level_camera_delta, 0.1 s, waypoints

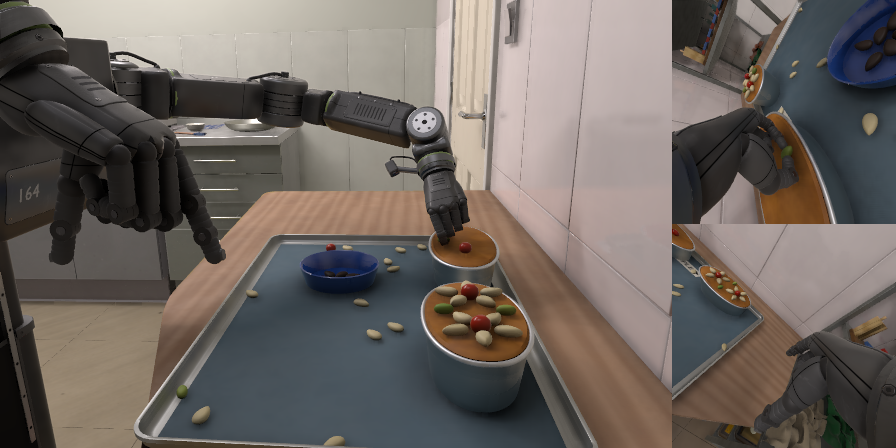R -129 108 322, 0 100 0, 100 0 -7, 61, tips 12 -11 103, 13 89 104, 5 36 62, -8 33 55, -18 33 50. L 177 283 843, 25 97 -4, 14 0 99, 5, tips 14 -25 91, 16 -48 92, 6 -38 55, -9 -35 49, -18 -34 45. Base. Camera 1273, -1 28 96, 100 2 0

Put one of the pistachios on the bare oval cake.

R500500500501499501499t500501500i500499500m500500500l501500499 L499493501500500500506t500503500i499495500m500500500r501501501l500500500 B500500500
